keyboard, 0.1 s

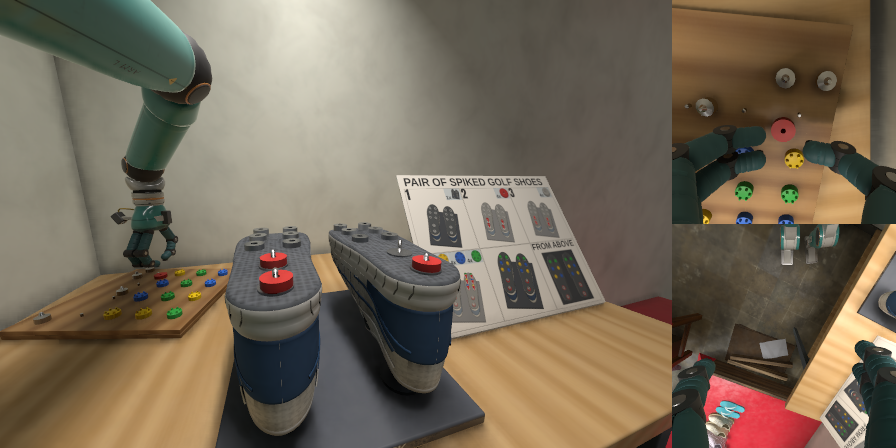R 325 -91 12, 0 100 0, -69 0 72, 126, tips 0 -75 146, 12 74 147, -12 74 147. L -440 204 527, 0 100 0, -5 0 100, 30, tips 0 24 130, 12 -23 130, -12 -23 131. Base. Head 46 11. Camera 256, 0 19 98, 100 0 0

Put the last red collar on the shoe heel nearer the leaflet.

-
